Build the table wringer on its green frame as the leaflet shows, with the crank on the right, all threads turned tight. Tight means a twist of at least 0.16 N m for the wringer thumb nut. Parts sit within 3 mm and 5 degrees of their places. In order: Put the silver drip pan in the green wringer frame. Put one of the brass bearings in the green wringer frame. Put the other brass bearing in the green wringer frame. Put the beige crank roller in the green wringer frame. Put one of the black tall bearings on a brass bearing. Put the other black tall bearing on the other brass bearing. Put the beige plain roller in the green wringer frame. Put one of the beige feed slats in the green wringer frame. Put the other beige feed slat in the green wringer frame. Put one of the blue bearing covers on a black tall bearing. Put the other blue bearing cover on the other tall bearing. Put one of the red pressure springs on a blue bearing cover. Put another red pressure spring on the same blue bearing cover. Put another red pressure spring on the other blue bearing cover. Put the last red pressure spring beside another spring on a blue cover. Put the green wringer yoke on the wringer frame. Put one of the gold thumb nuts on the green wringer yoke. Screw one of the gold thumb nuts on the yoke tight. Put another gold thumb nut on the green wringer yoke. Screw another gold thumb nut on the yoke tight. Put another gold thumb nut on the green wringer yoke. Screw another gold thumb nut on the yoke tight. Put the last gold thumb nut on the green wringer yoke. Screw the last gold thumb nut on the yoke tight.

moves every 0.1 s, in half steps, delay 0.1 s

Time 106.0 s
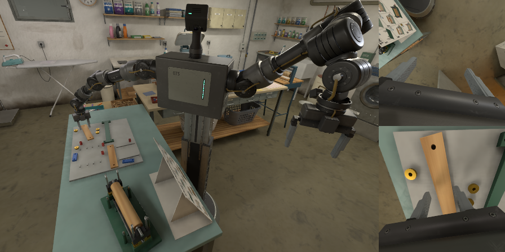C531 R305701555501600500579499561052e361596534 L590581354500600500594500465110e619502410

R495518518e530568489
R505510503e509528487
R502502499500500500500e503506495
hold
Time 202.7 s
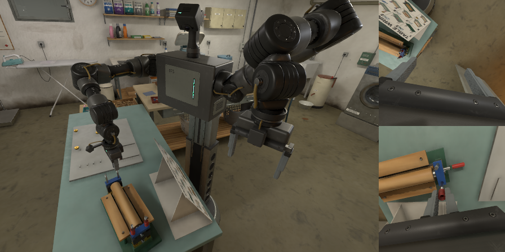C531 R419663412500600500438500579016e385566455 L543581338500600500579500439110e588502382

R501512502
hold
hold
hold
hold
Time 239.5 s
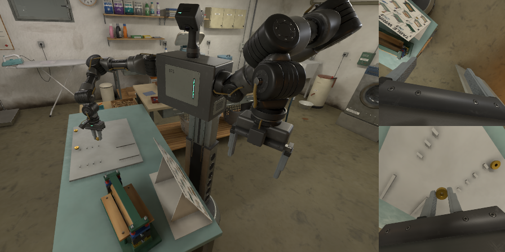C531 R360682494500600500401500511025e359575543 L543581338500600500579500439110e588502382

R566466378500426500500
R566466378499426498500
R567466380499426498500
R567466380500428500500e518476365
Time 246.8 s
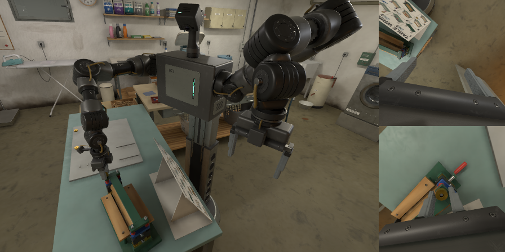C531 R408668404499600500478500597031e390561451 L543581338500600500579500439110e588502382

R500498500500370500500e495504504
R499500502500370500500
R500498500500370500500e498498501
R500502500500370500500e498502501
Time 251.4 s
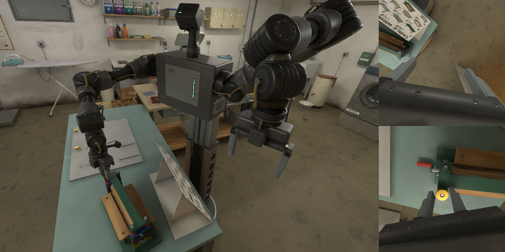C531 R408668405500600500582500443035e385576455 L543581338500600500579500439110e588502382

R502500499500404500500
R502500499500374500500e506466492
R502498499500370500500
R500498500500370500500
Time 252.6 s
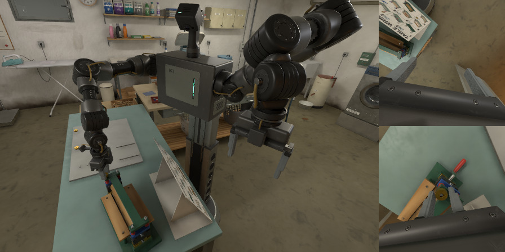C531 R408668405500600500490500600031e390561451 L543581338500600500579500439110e588502382

R498500501500370500500e500500500
R498500501500370500500e500500500
R500500500500370500500e500498500
R502500499499370498500e500498500
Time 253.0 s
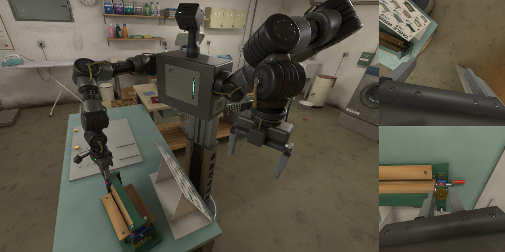C531 R408668405500600500416500555031e390561451 L543581338500600500579500439110e588502382

R500500500499368498500e497500503
R498498501500368500500e500498500
R499500502500370500500e500502500
R500498500500370500500e498500501
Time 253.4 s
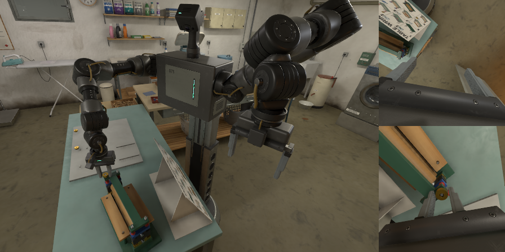C531 R408668405500600500405500470031e390561451 L543582338500600500579500439110e588503382

R500502500500368500500e498500501
R500500500500370500500e500500500
R500500500500376500479
R501500502500416500500
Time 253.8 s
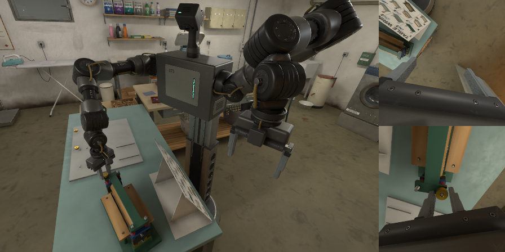C531 R408668404500600500463500407031e390561450 L543581338500600500579500439110e588502382

R500498500500462500500
hold
hold
hold
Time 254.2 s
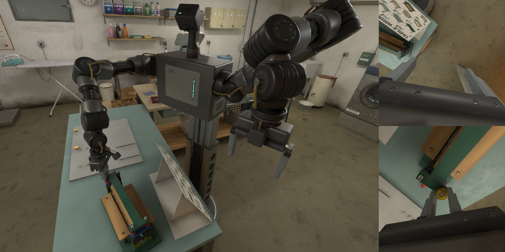C531 R408668404500600500500500400024e391560450 L543581338500600500579500439110e588502382

hold
R502498501500550500500
R502498501500598500500
R502498501499628498500
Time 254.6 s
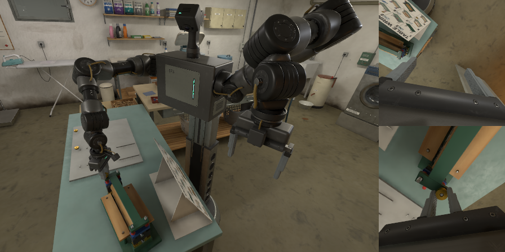C531 R408668404499600500481500402024e391560450 L543581338500600500579500439110e588502382

R502498501499632498500
R502498501500632500500
R500498500500630500500
R500498500500630500500
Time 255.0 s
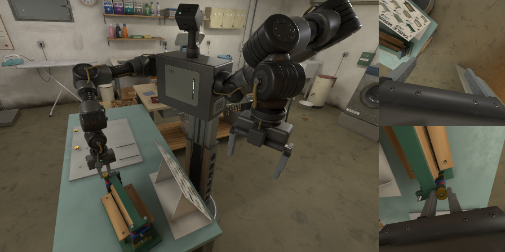C531 R408668405500600500412500453024e387567453 L543581338500600500579500439110e588502382

R500498500500632500500
R500498500500632500500e494524508
R500498500500630500500
R498498501500630500500e497518503
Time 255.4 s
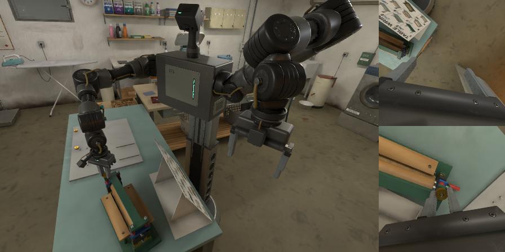C531 R408668405500600500408500538024e386573455 L543581338500600500579500439110e588502382

R498498501500630500500e498510501
R498500501500632500500e499498502
R498500501500630500500e500500500
R498500501500630500500e501498498
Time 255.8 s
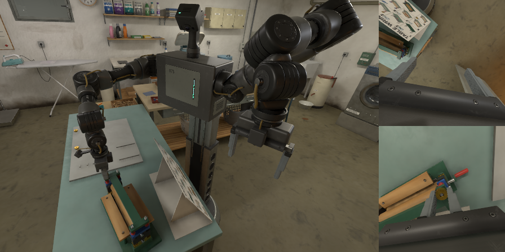C531 R409668404500600500472500596024e385575455 L543581338500600500579500439110e588502382

R496500501500628500500e499498502
R496500501500630500500e499496502
R497500503500630500500e499502498
R497500503500632500500e499502498
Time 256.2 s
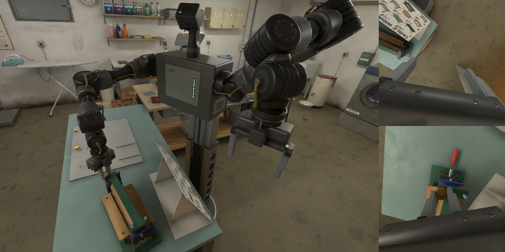C531 R409668404500600500556500583024e385575455 L543581338500600500579500439110e588502382

R497500503500630500500e499500498
R499500502502632499500e501498502
R499500504502630499500e501494502
R499500504500632500500
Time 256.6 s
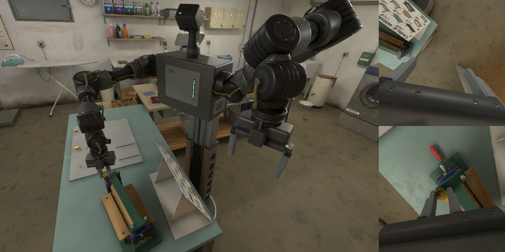C531 R408668404500600500600500509024e385576455 L543581338500600500579500439110e588502382

R499500504500624500510e497514503
R499498504502582499507
R501498504500530500500
R502498501500458500500
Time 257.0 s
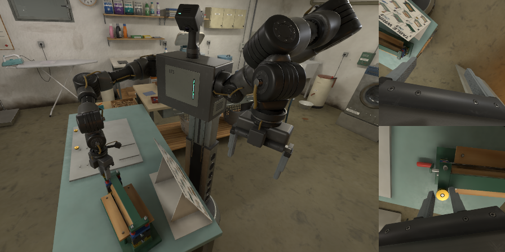C531 R408668405500600500582500443031e385577456 L543581338500600500579500439110e588503382

R502502499500404500500
R499500498500374500500
R500500500500370500500e506464492
R501500502500368500500
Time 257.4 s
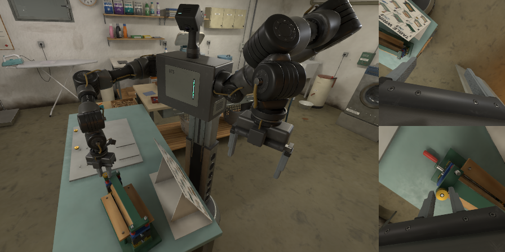C531 R408668404499600500600501502031e385575455 L543581338500600500579500439110e587503382

R501498502500368500500
R500500500500368500500
R500500500500368500500e511466488
R500500500500368500500
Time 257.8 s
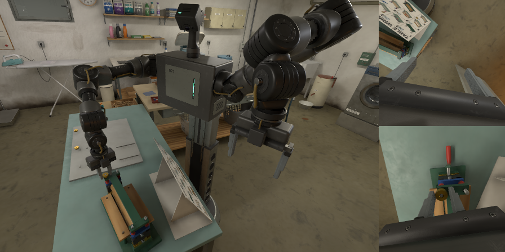C531 R408668405500600500561500579031e387568453 L543581338500600500579500439110e588502382

R500498500500368500500
R500498500500370500500
R498498501500370500500e508482493
R499500502500370500500e500496500
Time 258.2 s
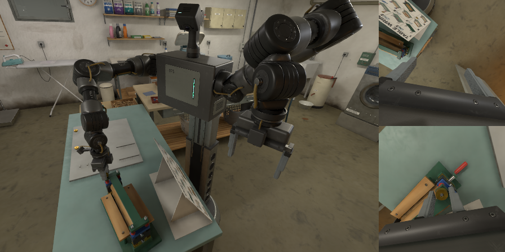C531 R408668404500600500477500597031e390562451 L543581338500600500579500439110e588502382

R500500500500370500500e495506504
R500502500500370500500
R500498500500368500500e500498500
R500498500500368500500e498496501
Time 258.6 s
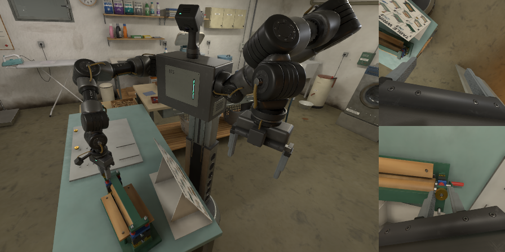C531 R408668404500600500410500543031e390562451 L543581338500600500579500439110e588503382

R501500502499370498500e500496500
R500500500499370498500e500498500
R498500501500370500500e500502500
R500500500500368500500e498500501
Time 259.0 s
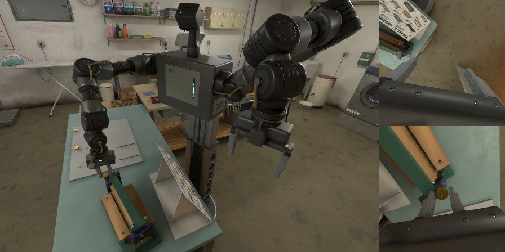C531 R408668405500600500405500468031e390561450 L543581338500600500579500439110e588502382

R500500500500370500500e498500501
R500500500500370500500e495506504
R500500500500376500479
R501500502500418500500
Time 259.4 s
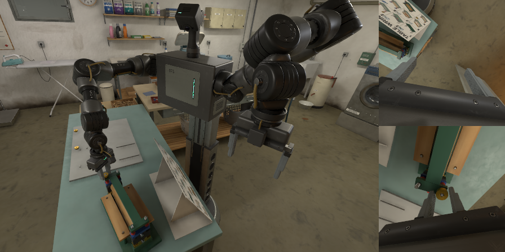C531 R408668405500600500476500403031e390562451 L543582338500600500579500439110e588502382

R500498500500462500500
hold
R501500502500498500500
hold
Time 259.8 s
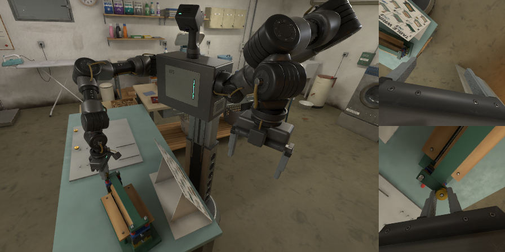C531 R408668404500600500502500400025e391560450 L543581338500600500579500439110e587503382

hold
hold
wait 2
R501500502500550500500
R501500502500600500500
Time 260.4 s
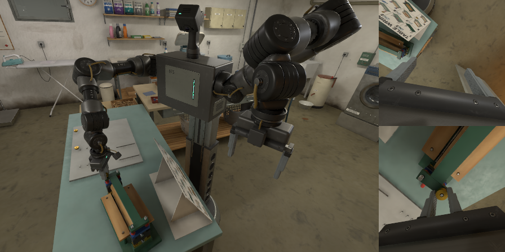C531 R408668404500600500503500400025e391560450 L543581338500600500579500439110e587503382

R501500502500630500500
R501500502500632500500
R501500502500632500500
R501500502500634500500
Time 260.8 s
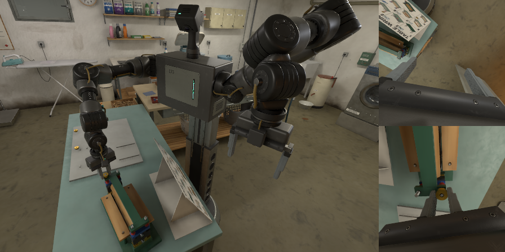C531 R408668404500600500426500433025e388566452 L543581338500600500579500439110e587503382

R501500502500632500500
R501500502500630500500
R501500502500632500500
R501500502500630500500e496522507
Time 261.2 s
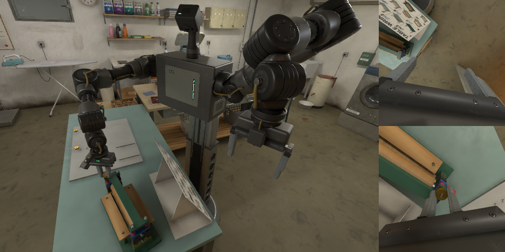C531 R408668404500600500401500516025e386573454 L543581338500600500579500439110e587503382

R499500502500630500500e499508502
R499500502500630500500e500504500
R499500502500632500500e499502498
R499500502500632500500e499498502
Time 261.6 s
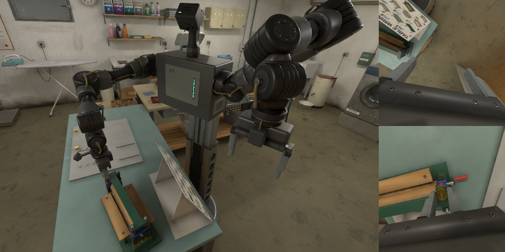C531 R408668404500600500450500586025e385576455 L543582338500600500579500439110e588502382

R499500502500632500500e500500500
R499500502500634500500e501498498
R499500502500632500500e499502502
R499500502500632500500e501498498
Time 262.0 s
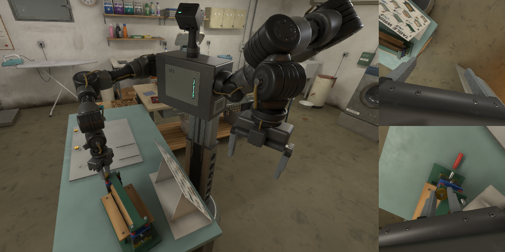C531 R408668404500600500536500593025e385576455 L543582338500600500579500439110e588502382

R499500502500630500500e500496500
R499500502500632500500e500498500
R499500502502632499500e501504498
R499500502502632499500e501504498
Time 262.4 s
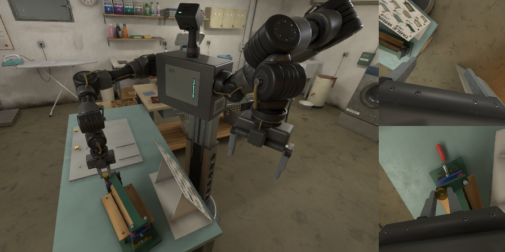C531 R408668404500600500595500531025e385575455 L543582338500600500579500439110e588502382

R499500502500632500500
R499500502500624500510
R499500502500584500506
R499500502500528500500
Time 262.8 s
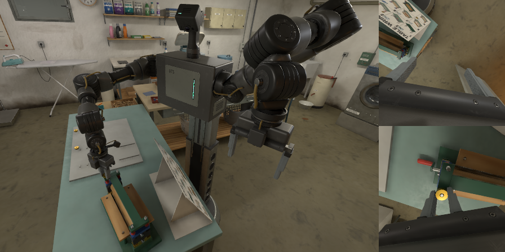C531 R408668404500600500586500449025e385578456 L543581338500600500579500439110e588503382

R499500502500458500500e501486498
R502500499500406500500
R502498499500376500500
R502500501500370500500e504468493
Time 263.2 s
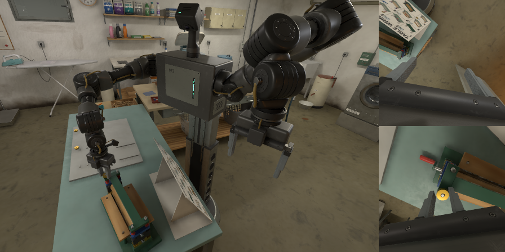C531 R408669405499600500598501480031e385577455 L543581338500600500579500439110e588502382

R500498500500370500500
R500500500500370500500
R500500500500368500500
R500500500500368500500e511466488
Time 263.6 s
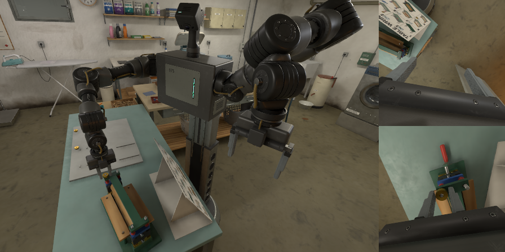C531 R408668405500600500584500555031e386571454 L543581338500600500579500439110e588502382

R500498500500370500500
R500498500500370500500
R500498500500370500500e512468490
R500500500500368500500
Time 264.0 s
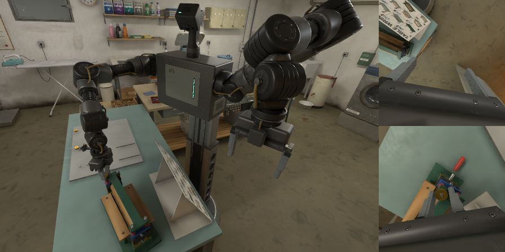C531 R408669405500600500511500599031e388565452 L543581338500600500579500439110e588502382

R499500502500370500500e505486496
R499500502499370498500e497498503
R498500501500370500500e495506504
R500500500500368500500e498502501
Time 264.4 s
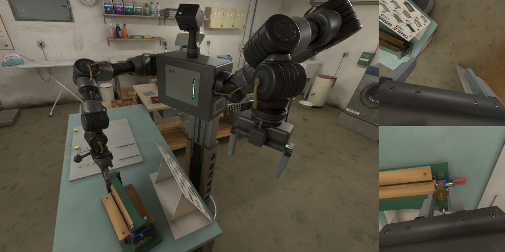C531 R408669405500600500422500562031e390562451 L543581338500600500579500439110e588503382

R500500500500370500500e503498497
R502500499500370500500e498502501
R500500500500368500500e500502500
R500500500500370500500e500498500
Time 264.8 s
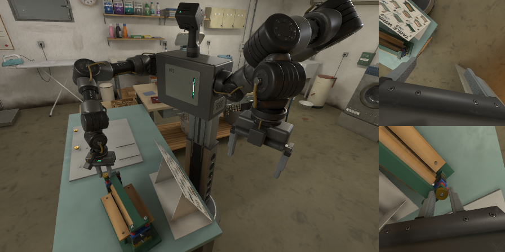C531 R408668405500600500402500478031e390562450 L543582338500600500579500439110e588502382

R498498501499370498500e502496499
R500500500499368498500e500496500
R498500501500368500500e500500500
R500500500500378500479
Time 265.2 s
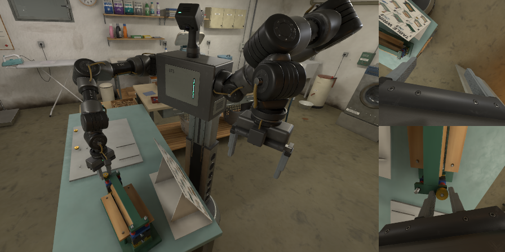C531 R408669405500600500456500410031e390561451 L543581338500600500579500439110e588502382

R500500500500418500500
R500498500500462500500
R501498502500492500500
hold
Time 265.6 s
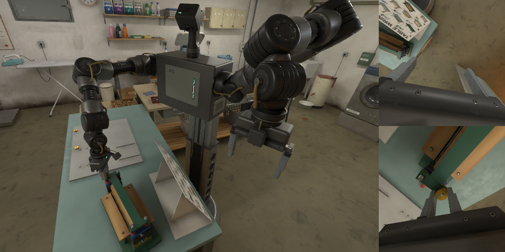C531 R408669404500600500502500400025e391560450 L543581338500600500579500439110e588502382

hold
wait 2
R501498502500550500500
R501498502500598500500
R501500502500628500500
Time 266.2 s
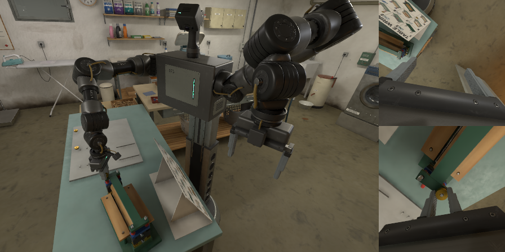C531 R408669404500600500501500400024e391561450 L543581338500600500579500439110e588502382

R501500502500630500500
R501500502500632500500
R501500502500630500500
R500500500500632500500
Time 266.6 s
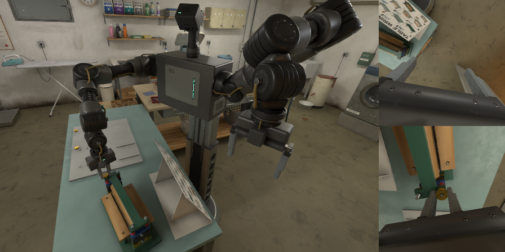C531 R408669404500600500419500441024e387567453 L543581338500600500579500439110e588502382

R500500500500632500500e493526511
R500500500500632500500
R500500500500630500500
R498500501500632500500e497520503
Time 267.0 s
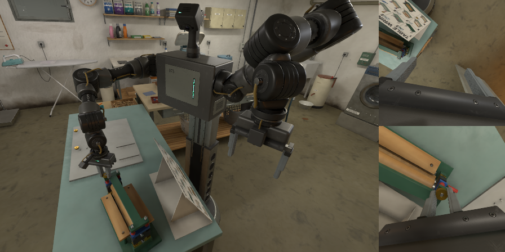C531 R408669405500600500403500526024e386573454 L543581338500600500579500439110e588502382

R498500501500630500500e497508505
R498500501500630500500e500498500
R498500501500630500500e500502500
R498500501500632500500e500498500
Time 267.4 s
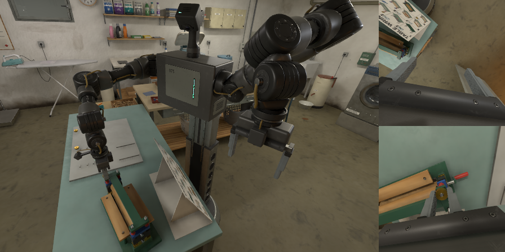C531 R409669404500600500450500586024e385576455 L543581338500600500579500439110e588502382

R498500501500630500500
R499500502500632500500e499498502
R499500502500630500500e500498500
R499500502502614499500e502488499
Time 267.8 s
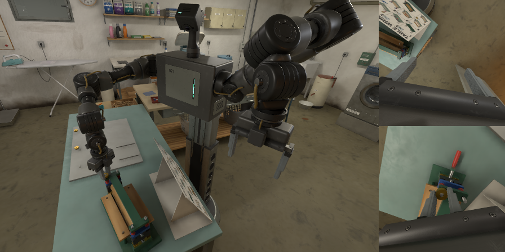C531 R409669404500600500546501589024e385577455 L543581338500600500579500439110e588502382

R499500502502600499500
R499498502500590500500e499496502
R499498502500584500500e499496502
R499498504502556499500
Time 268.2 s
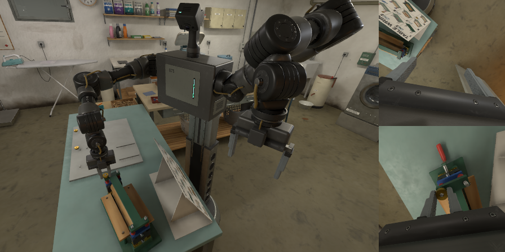C531 R408669404500600500593500537024e385576455 L543581338500600500579500439110e588502382

hold
R500498500500506500500
hold
hold
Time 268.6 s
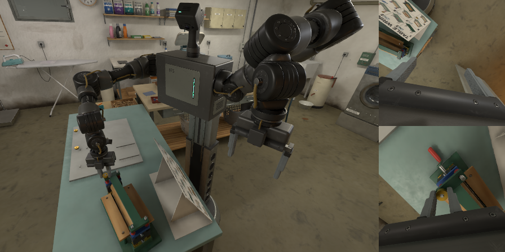C531 R408669405500600500599500514025e385576455 L543581338500600500579500439110e588502382

R500498500500502500510
R500498500500502500509
hold
hold
hold
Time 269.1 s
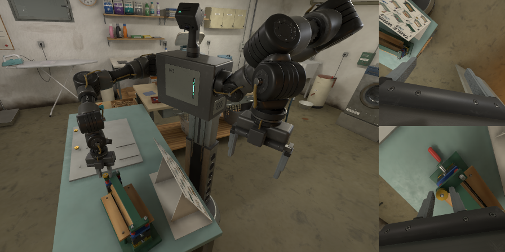C531 R408669405500600500599500513034e385576455 L543581338500600500579500439110e588502382

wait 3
R499476502e495474504
R497456505500500500503e494450500
R491450517500498500500e483446513
R483466534500496500500
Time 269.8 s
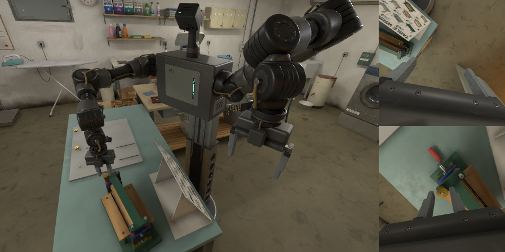C531 R408666405500600500599500513034e385571455 L543582338500600500579500439110e588502382

R466490562500492500500
R451508588500490500500
R440524608500488500500
R437530617499486498500
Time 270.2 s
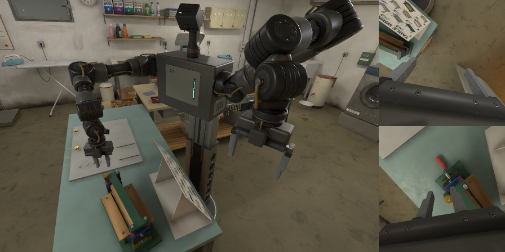C531 R403661415499600500598501518037e376567464 L543581338500600500579500439110e588502382

R437532619502486499500e438512608
R439532618502486499500e448508605
R439532616500486500500e454508612
R437530619500486500500
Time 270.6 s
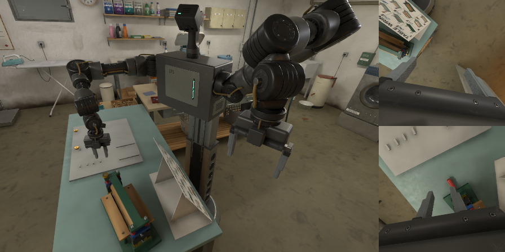C531 R390667438500600500596500527037e364570485 L543581338500600500579500439110e588503382

R437532619500488500500
R435532619500488500500
R435532619500486500500
R435532619500486500500e492502621
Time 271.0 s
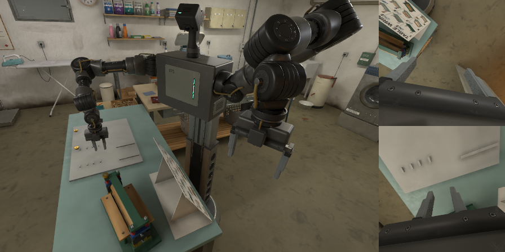C531 R378673462500600500594500535037e357572509 L543581338500600500579500439110e588502382

R437530619500486500500e500500619
R438530614500486500500
R437532617500486500500
R435530619501486502500
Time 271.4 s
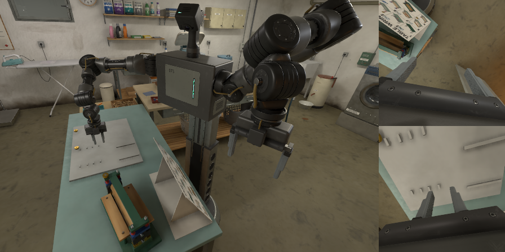C531 R366680485500600500590500544037e357573533 L543582338500600500579500439110e588503382

R436532621501486502500
R437532619500486500500
R437530617500488500500
R439530616500488500500
